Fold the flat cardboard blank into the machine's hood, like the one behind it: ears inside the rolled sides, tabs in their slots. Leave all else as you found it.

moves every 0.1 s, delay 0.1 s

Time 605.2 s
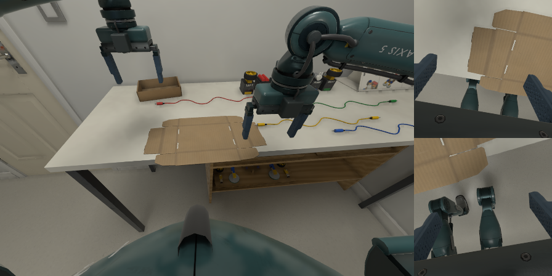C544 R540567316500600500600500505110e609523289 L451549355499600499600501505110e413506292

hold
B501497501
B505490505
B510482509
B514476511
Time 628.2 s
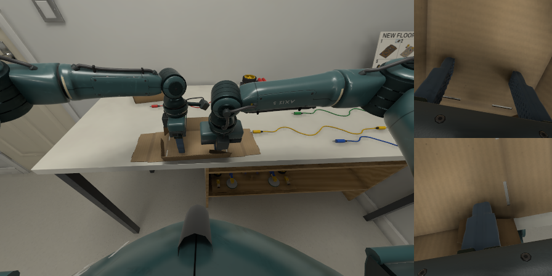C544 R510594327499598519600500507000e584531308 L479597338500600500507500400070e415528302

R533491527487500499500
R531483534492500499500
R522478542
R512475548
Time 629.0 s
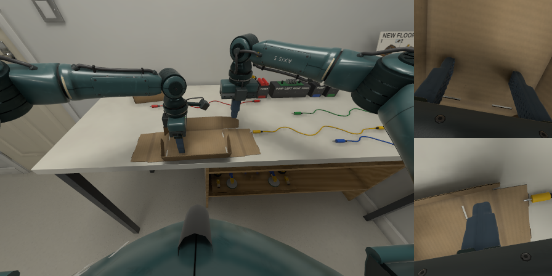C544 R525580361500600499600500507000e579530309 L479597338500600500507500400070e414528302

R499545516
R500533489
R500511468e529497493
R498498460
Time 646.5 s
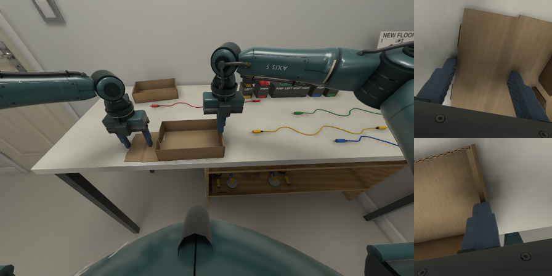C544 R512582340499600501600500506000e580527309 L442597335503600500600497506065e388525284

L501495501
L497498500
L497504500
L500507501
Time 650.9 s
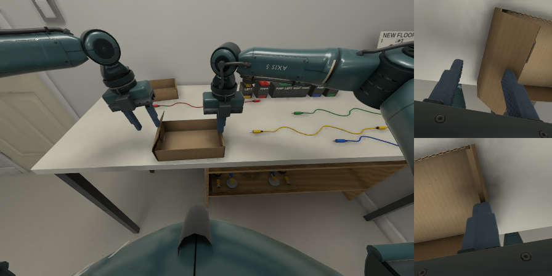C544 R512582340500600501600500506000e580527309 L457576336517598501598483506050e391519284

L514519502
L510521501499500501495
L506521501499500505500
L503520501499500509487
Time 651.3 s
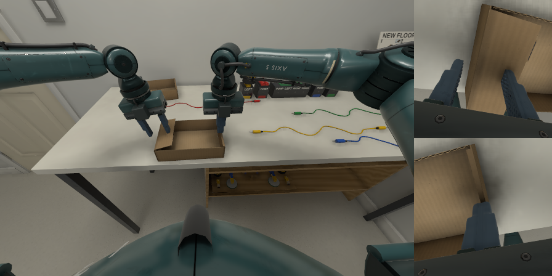C544 R512582340500600501600500506000e580527309 L462584336516599501598484507045e395520288

L501517501499500513500
L499515501499500516494
L498515501499500516500
L497513501499500515496e525494512
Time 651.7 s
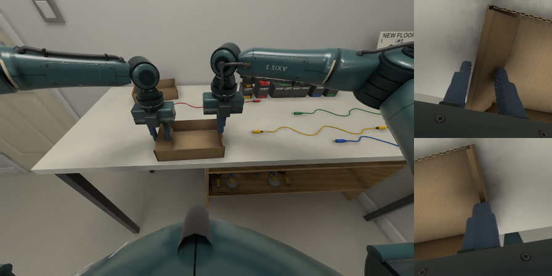C544 R512582340500600501600500506000e580527309 L463591336496600500600504507030e403520294

L496508501499500510500e515495506
L496503501499500503490e504498501
L495500501499500500490
L495499501500500500492
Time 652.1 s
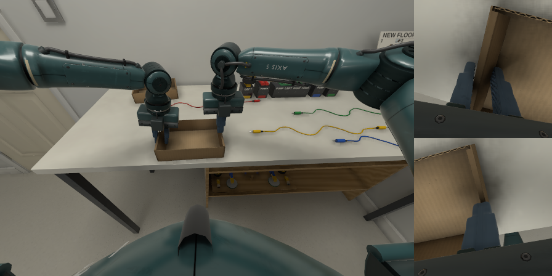C544 R512582340500600501600500506000e580527309 L461593336485599499599515507019e410518297

hold
hold
hold
L499499501500500501495
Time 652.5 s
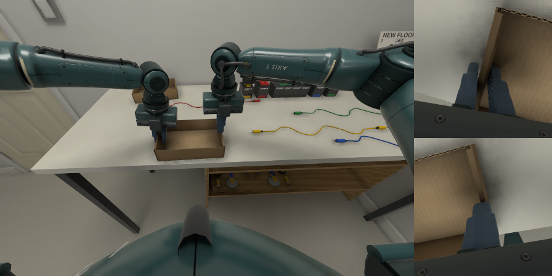C544 R512582340500600501600500506000e580527309 L460592336485599499599515507014e409517296

L500498501
L500499501500500500497
hold
L499502501499500501497
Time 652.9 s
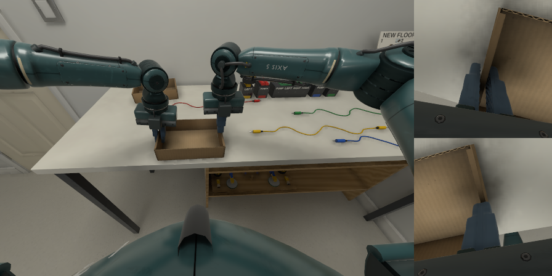C544 R512582340500600501600500506000e580527309 L460591336486599499599514507009e408517296

hold
L499507501
L499511500
L500513500
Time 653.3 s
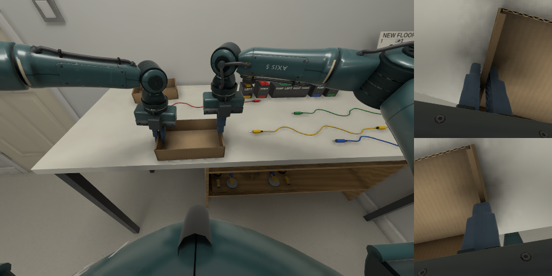C544 R512582340500600501600500506000e580527309 L460592336487599499599513507009e408518296

L500515500
L500518501
L500521501
L500520501
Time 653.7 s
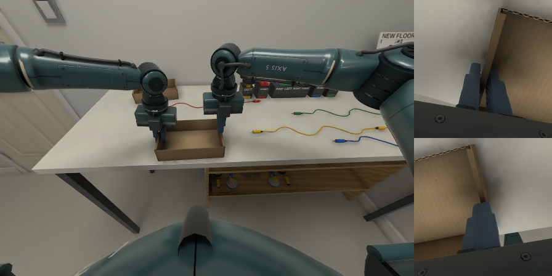C544 R512582341500600502600500506000e580527309 L460593337487599500599513507009e408519297

L500516500499500503520
L500510500
L500500501
L501491501
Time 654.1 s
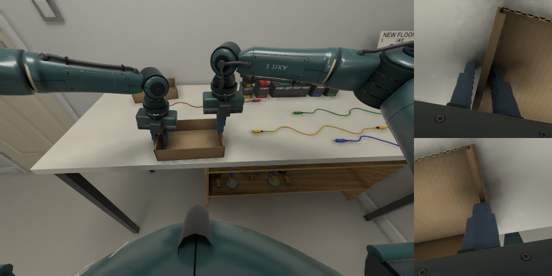C544 R512582340500600501600500506000e580527308 L460595336486599499599514507026e408520296

hold
hold
hold
L501485502500500497500
L502471502501501492500
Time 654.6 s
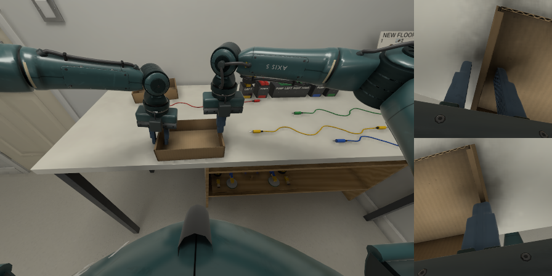C544 R512582340500600501600500506000e580527308 L460593336485599499599515507029e409518296

L502471501501501489500e484491487
L501479500500500490500
L501489501500500494500
hold
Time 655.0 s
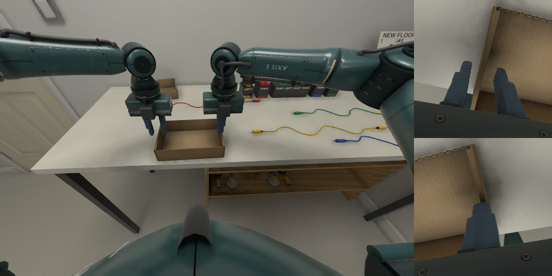C544 R512582340500600501600500506000e580527309 L461582336498600500600502506029e403515292

L500501501
L500501501500500500470
hold
hold
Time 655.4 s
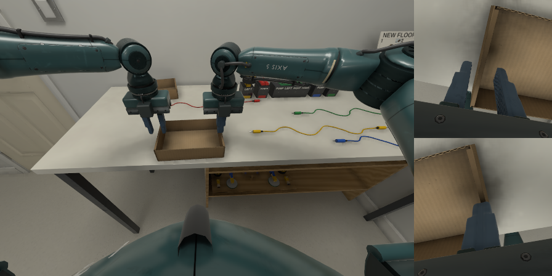C544 R512582340500600501600500506000e580527309 L461581336500600500600500506025e402515291

hold
hold
hold
hold
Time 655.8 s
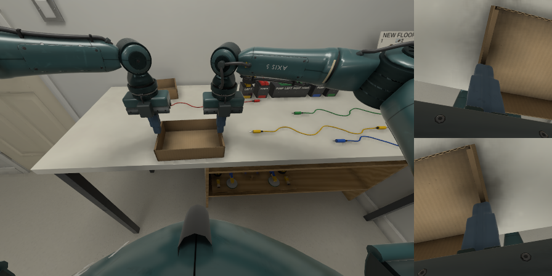C544 R512582340500600501600500506000e580527309 L461581336500600500600500506000e402515291

L500503501
L500506501
L500509501
L500510501
